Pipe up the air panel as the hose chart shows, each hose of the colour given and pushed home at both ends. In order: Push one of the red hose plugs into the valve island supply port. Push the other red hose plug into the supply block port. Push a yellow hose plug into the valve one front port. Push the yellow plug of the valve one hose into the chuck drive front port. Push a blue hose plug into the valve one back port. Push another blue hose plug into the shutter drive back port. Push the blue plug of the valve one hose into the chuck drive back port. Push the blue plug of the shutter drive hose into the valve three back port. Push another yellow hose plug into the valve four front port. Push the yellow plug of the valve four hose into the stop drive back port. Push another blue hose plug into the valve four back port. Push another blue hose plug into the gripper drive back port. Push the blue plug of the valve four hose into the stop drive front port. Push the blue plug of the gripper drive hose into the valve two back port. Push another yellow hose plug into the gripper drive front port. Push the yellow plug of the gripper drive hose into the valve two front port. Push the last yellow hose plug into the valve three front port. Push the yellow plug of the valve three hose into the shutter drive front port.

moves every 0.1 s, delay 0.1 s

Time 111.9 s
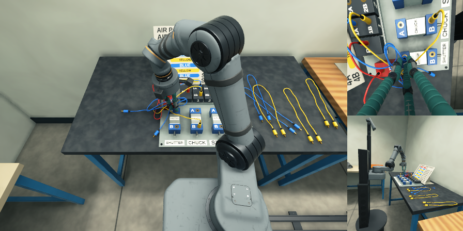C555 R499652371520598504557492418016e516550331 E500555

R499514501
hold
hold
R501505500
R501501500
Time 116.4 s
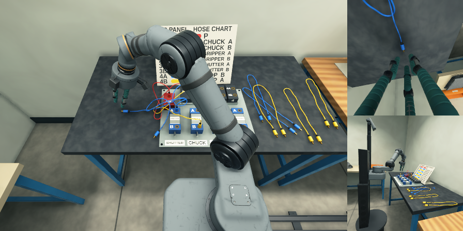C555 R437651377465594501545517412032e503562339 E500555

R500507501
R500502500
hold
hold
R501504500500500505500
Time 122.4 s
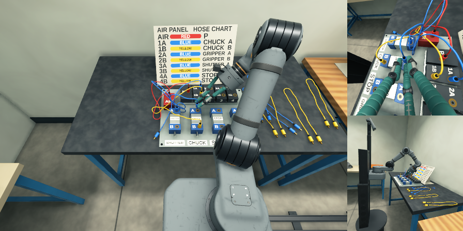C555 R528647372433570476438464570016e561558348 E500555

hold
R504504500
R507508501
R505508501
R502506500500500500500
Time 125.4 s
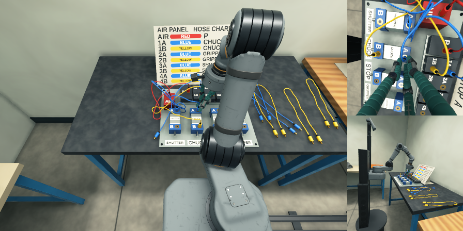C555 R530653372477597492425488565016e538545333 E500555

hold
R501502500500499500510
hold
hold
hold
R500498500500500499505
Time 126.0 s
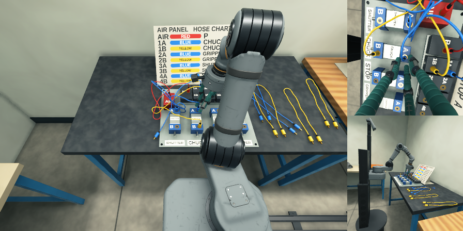C555 R530653372477597491425488565026e538545333 E500555

R501490501
R503481501
R503469501500499499500
R501459500500498497500
R493452496501496494500
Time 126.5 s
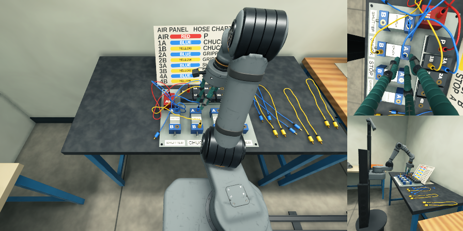C555 R531643372479597492424489564031e537542326 E500555

R483451491502494491500
R466466482502491487500
R452484475503488485500
R445496471504487484500
R445501470505488483500
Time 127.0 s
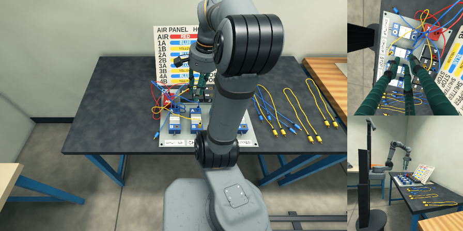C555 R515625364501600496414503551031e521539308 E500555

R446502470506488484500
R446504471507487485500
R449513473507487486500
R455525476507488487500
R470536484506490490500
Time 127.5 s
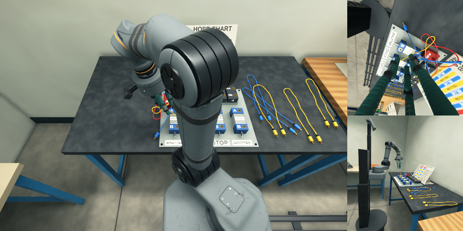C555 R486629349530595512408524532031e499540299 E500555

R484542491505493494500
R493540496503495497500
R495533497502496498500
R496524498502498499500
R498516499502499499500
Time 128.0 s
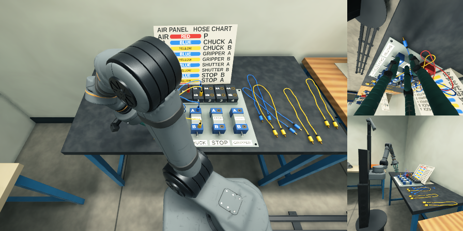C555 R479649344538589523409533524031e484544301 E500555

R500508499
hold
R500500500
hold
R500501501
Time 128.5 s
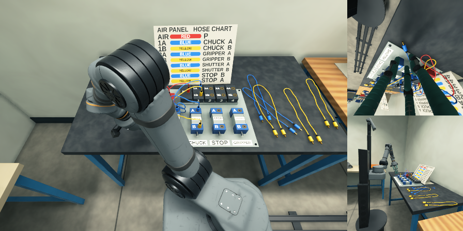C555 R478653344539589524409533524031e482545302 E500555

R501504501502500496500
R501508501504500491500
R500513500507500486500
R501516500508500484500
R501517500508500484500
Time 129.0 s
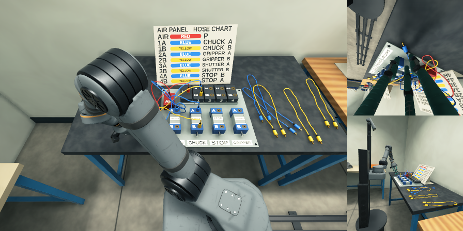C555 R479658344554578531416547527031e468552304 E500555

R502516501507500486500
R501515500504499492500
R500514500
R501508500
R501503499500500500500
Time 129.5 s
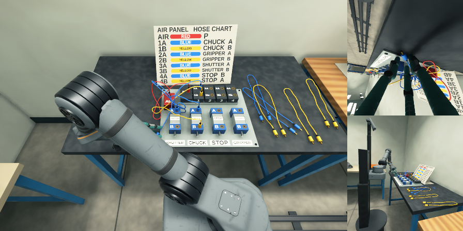C555 R479665345564568537423556531031e456563305 E500555

R502502499
hold
R502502499499501500468
R503503499
R503505499
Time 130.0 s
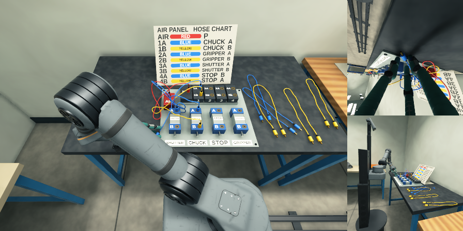C555 R478665345564568537423556531026e456563305 E500555

hold
R504503499
hold
hold
hold
